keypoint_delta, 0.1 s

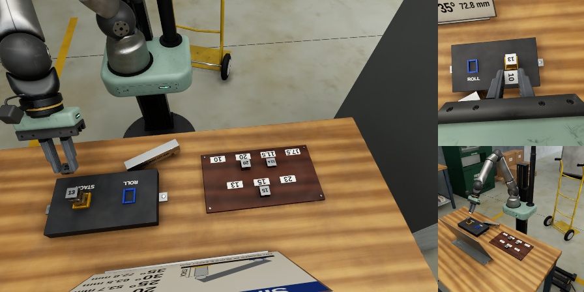R -327 495 270, 7 85 -52, -99 0 -12, 23. Camera 1446, 1 84 54, 100 -1 0

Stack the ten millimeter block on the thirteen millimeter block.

R501504487490500499510500501
